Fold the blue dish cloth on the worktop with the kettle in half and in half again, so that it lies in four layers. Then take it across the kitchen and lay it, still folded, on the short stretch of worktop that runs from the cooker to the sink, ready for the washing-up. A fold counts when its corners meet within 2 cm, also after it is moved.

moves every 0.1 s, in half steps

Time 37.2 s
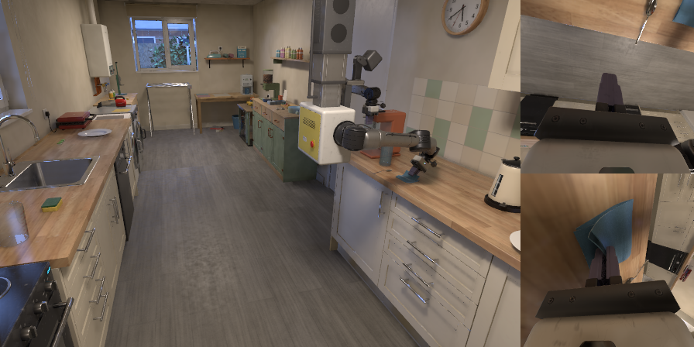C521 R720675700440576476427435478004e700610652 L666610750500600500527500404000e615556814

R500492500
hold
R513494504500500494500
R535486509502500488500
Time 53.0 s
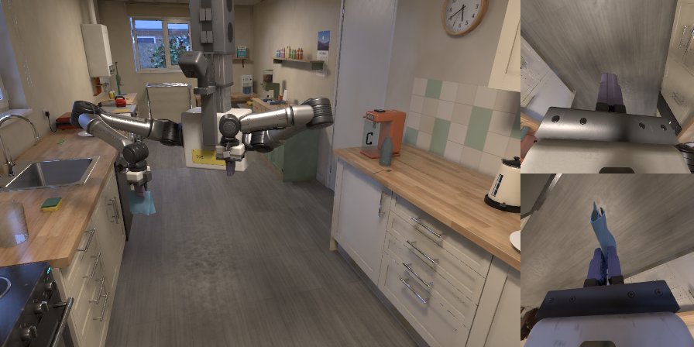C521 R373642561500600500524500597007e309567603 L467610536500600500403500524000e548556548

B524459414
B524463416
B525466417
B525470418
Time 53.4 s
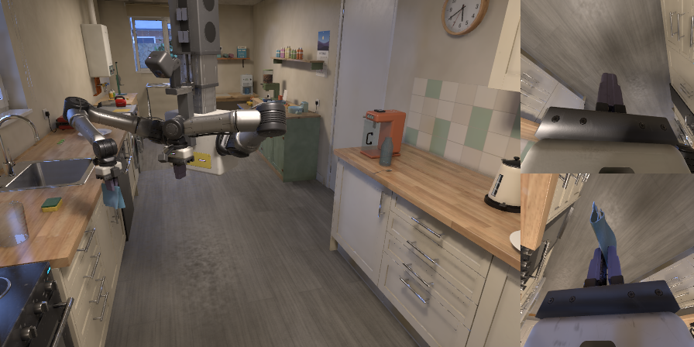C521 R338642576500600500547500588007e286567633 L423610529500600500412500547000e504556521

B525474420
B524478422
B522482425
B520485427
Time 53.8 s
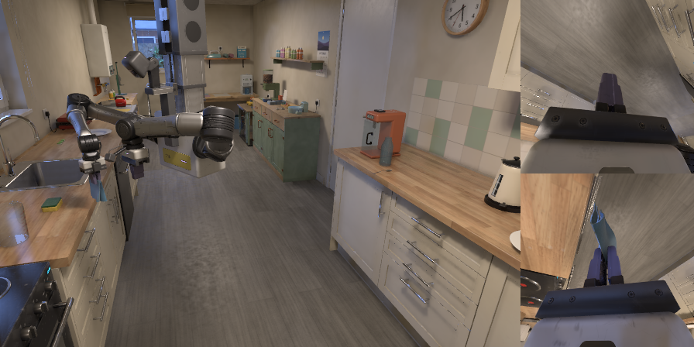C521 R315642592500600500564500577007e276567661 L390610528500600500423500564000e463556503

B519488430
B518490432
B516492436
B514493438
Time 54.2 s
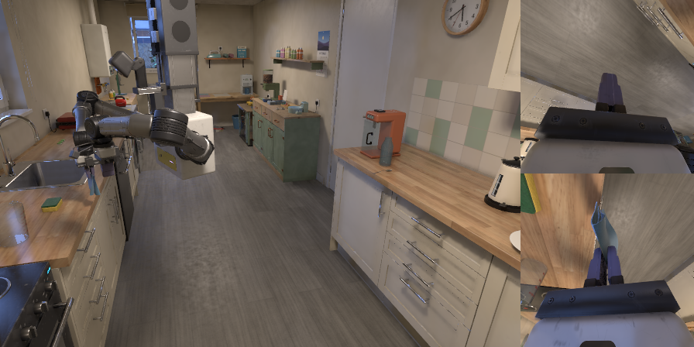C521 R299642612500600500579500561007e276567685 L358610534500600500439500579000e428556494

B512495441
B510497444
B508498447
B506498451
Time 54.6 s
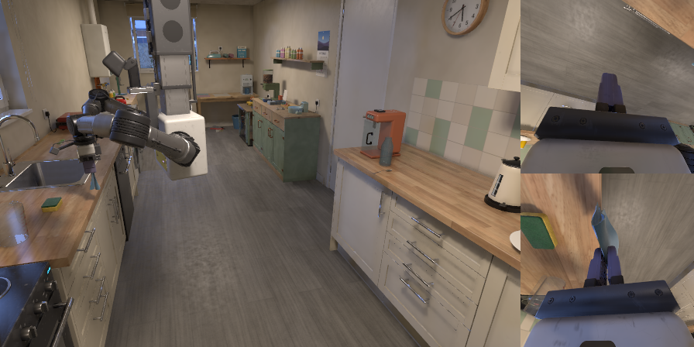C521 R294642627500600500587500549007e282567704 L340610541500600500451500587000e401556491

B505498454
B504499458
B503500461
B502500465
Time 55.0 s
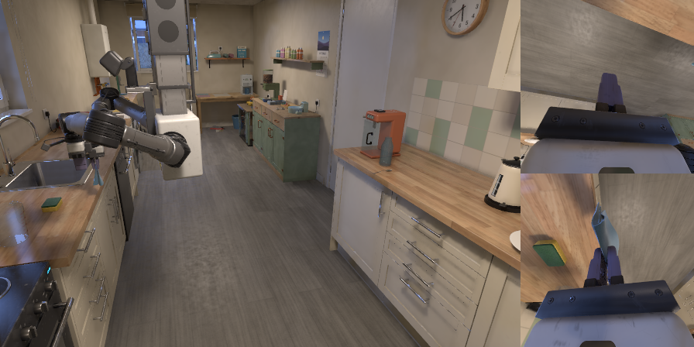C521 R293642641500600500593500537007e291567718 L327610549500600500463500593000e383556492

B501500468
B501500472
B501500476
B500500480
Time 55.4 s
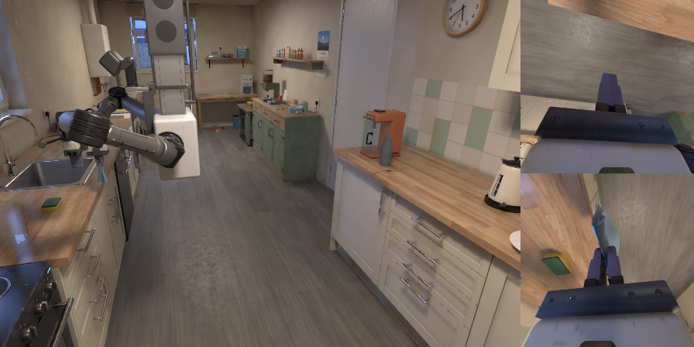C521 R294642650500600500596500529007e298567727 L320610556500600500471500596000e371556493

B500500484
B500500487
B500500491
hold
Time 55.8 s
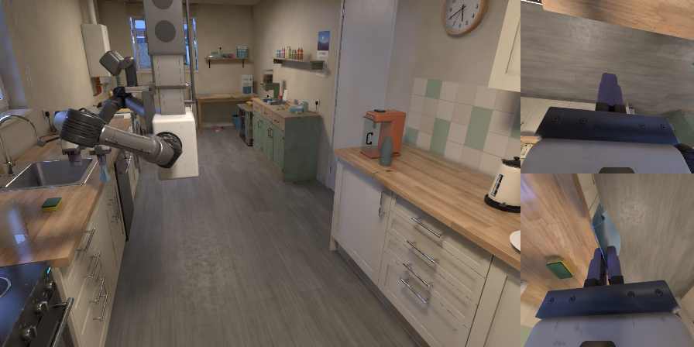C521 R295642655500600500597500524007e302567731 L317610560500600500476500597000e366556495

hold
hold
hold
hold
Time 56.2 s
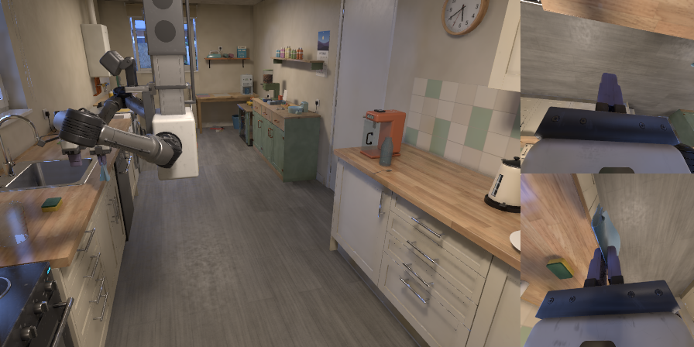C521 R295642655500600500597500524007e302567731 L317610560500600500476500597000e366556495

hold
hold
hold
hold
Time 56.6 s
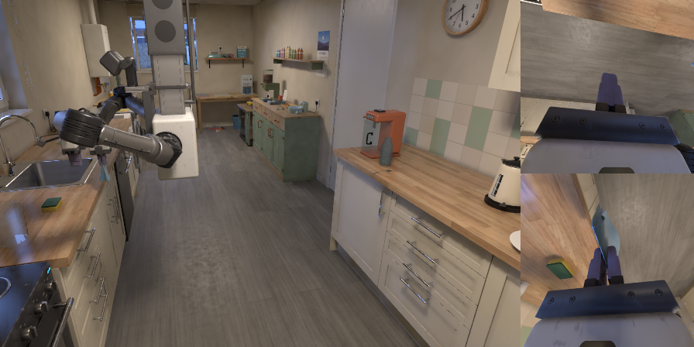C521 R295642655500600500597500524007e302567731 L317610560500600500476500597000e366556495

hold
hold
hold
hold
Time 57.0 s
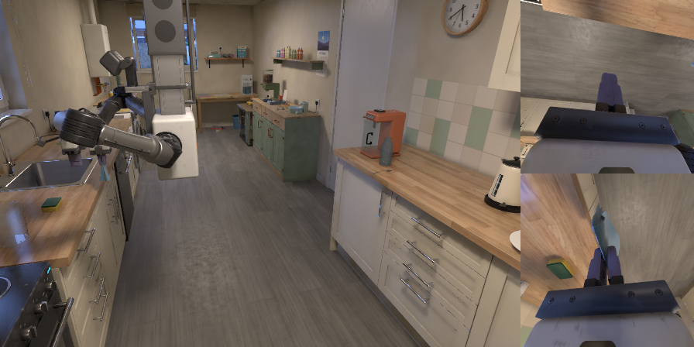C521 R295642655500600500597500524007e302567731 L317610560500600500476500597000e366556495

hold
hold
hold
hold
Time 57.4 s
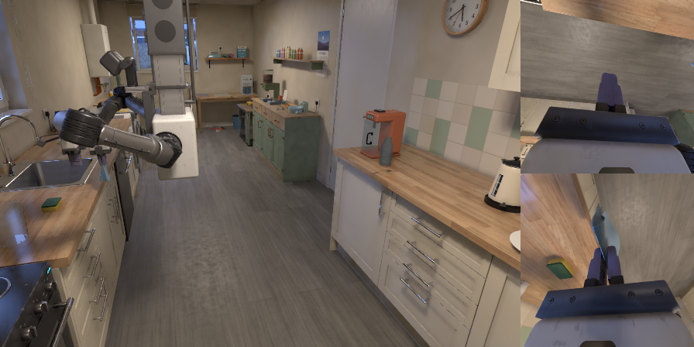C521 R295642655500600500597500524007e302567731 L317610560500600500476500597000e366556495

hold
R501540498501498496500
R499580497503498491500e468562487
R499602496504498489500
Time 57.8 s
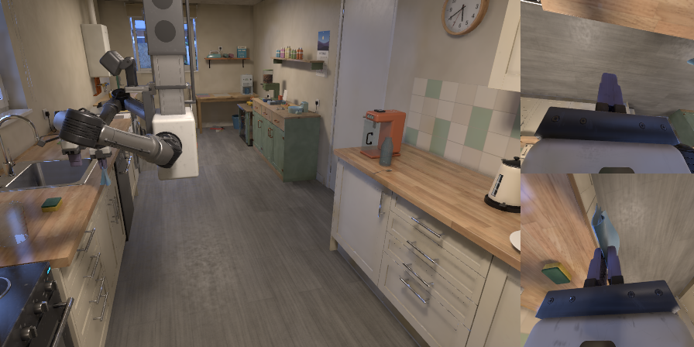C521 R295650655503600501597497525007e299572729 L317610560500600500476500597000e366556495

R496596494502498488500
R482582492504496482500
R463564490506498475500
R448540485508500469500
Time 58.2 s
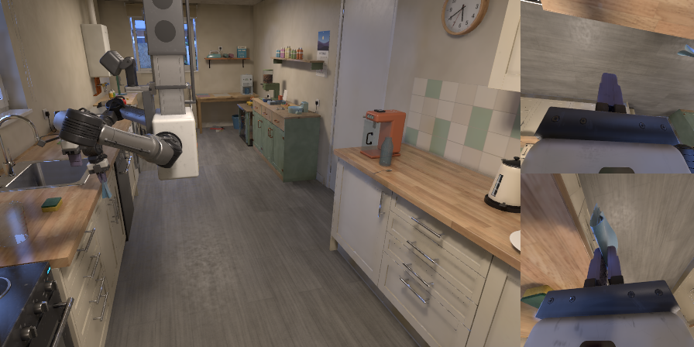C521 R291667653516599505595483526007e293584723 L317610560500600500476500597000e366556495

R440520484509500467500
R439510482508500469500
R439508482507500471500
R437508481507500473500
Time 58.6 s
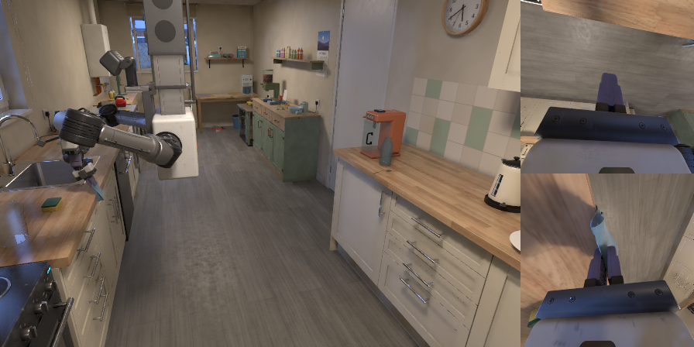C521 R279670649538592511589461525006e287591712 L317610560500600500476500597000e365556495

R436508483506500475500
R436508483505500478500
R438512484506500481500e483532429
R440514484506500483500e486534426
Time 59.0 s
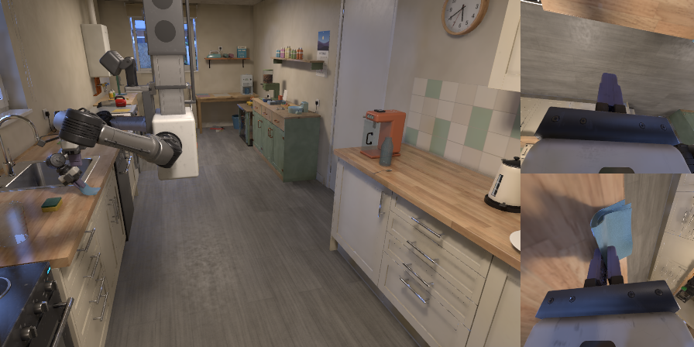C521 R266672646553584514581445523006e284598699 L317610560500600500476500597000e366556495

R442514485505500485500e491534425
R444514486504500487500
R446514486504500489500
R467514491
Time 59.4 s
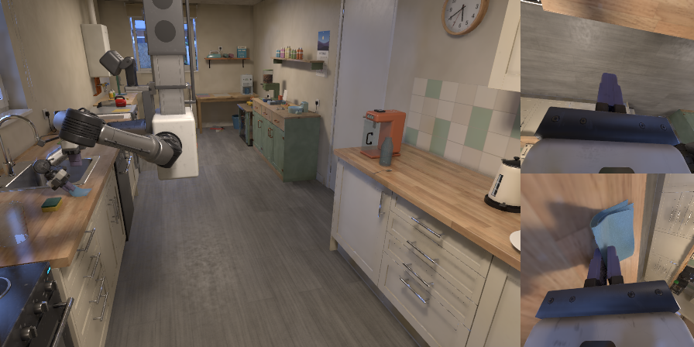C521 R254675642562577517574436521006e283606683 L317610560500600500476500597000e365556495

R488506498
hold
hold
hold
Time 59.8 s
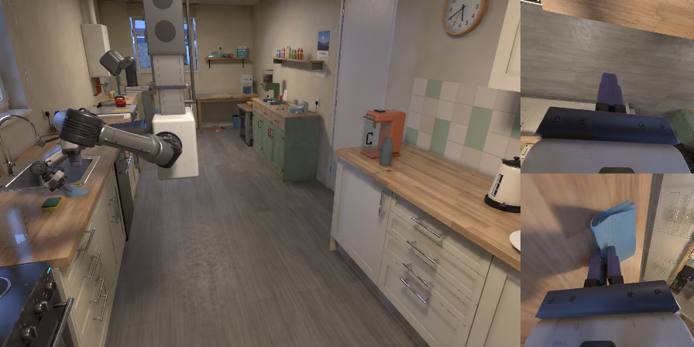C521 R252676642562577517574436521006e283608681 L317610560500600500476500597000e366556495

hold
R497500501
hold
hold
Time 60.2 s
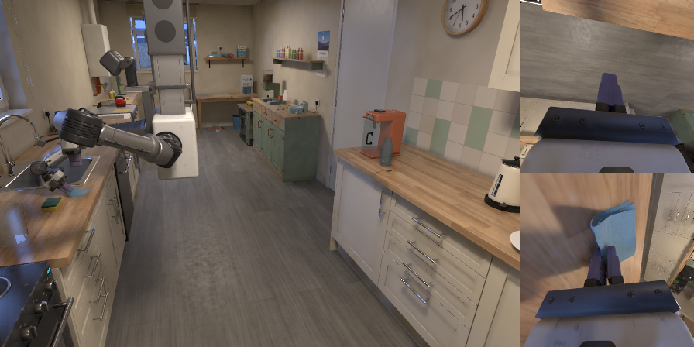C521 R252676642562577517574436521006e283608680 L317610560500600500476500597000e366556495

hold
R500496500500500500518
R497492501
hold
R496496499
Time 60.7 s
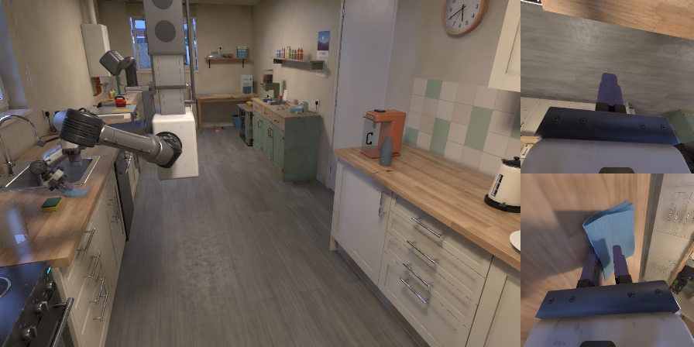C521 R252675642562577517574436521024e283607681 L317610560500600500476500597000e366556495

R481492494498500506500
R461484489498500512500
R454472487496500520500
R462464487494500525514
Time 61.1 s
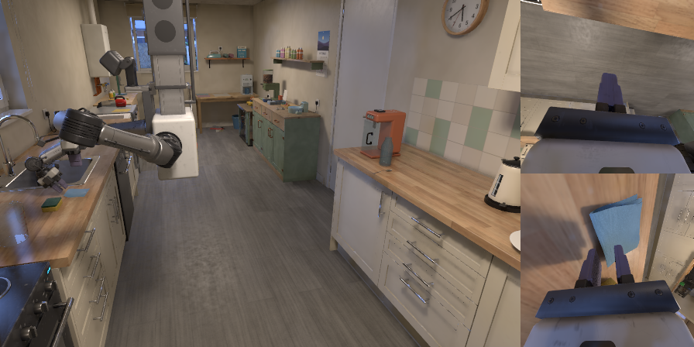C521 R245671640554583515580444522024e283606677 L317610560500600500476500597000e366556495

R484456497491500533500
R505450504489500539500
R519444506488500544526
R527434507486500550500
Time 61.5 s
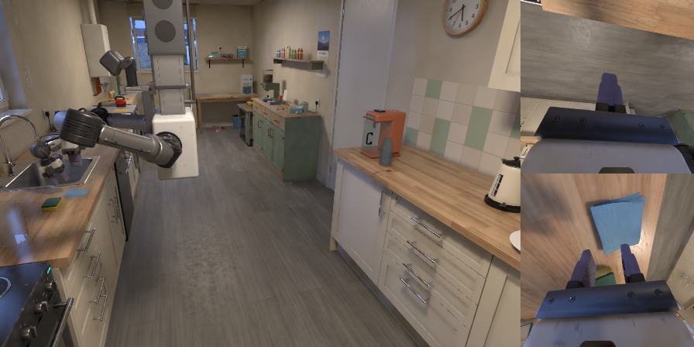C521 R246660641528596508592471525046e283591692 L317610560500600500476500597000e366556495

R529430507485500552500e530410594
R522454505491500533500
R510484501496500511500
hold
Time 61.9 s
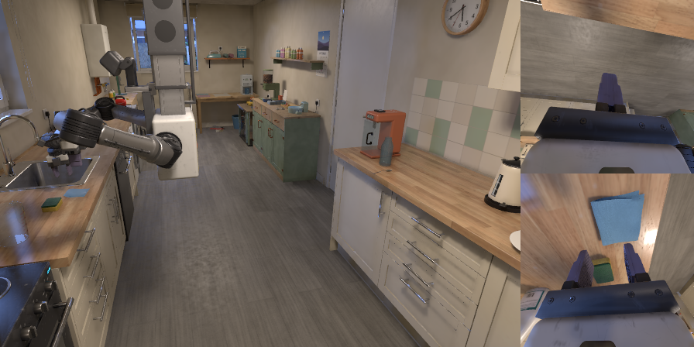C521 R249652641508600503596492527050e287579705 L317610560500600500476500597000e366556495

hold
hold
hold
hold
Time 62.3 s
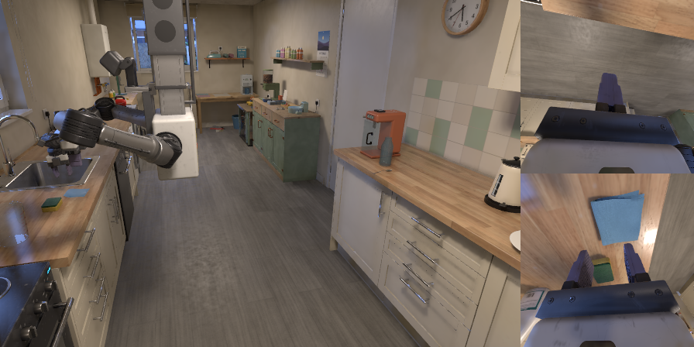C521 R249652641509600502596491527050e287579705 L317610560500600500476500597000e366556495

hold
hold
hold
hold
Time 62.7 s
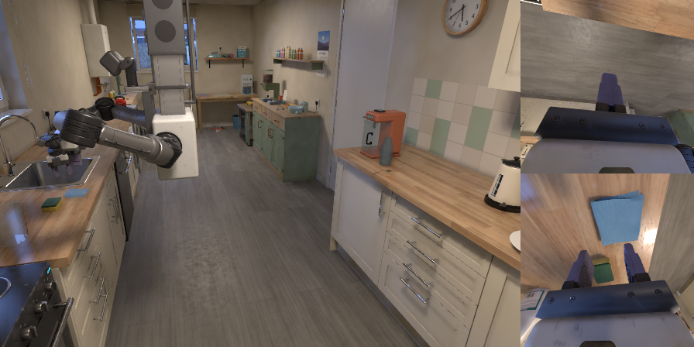C521 R249652642509600502596491527050e287579705 L317610560500600500476500597000e366556495

done
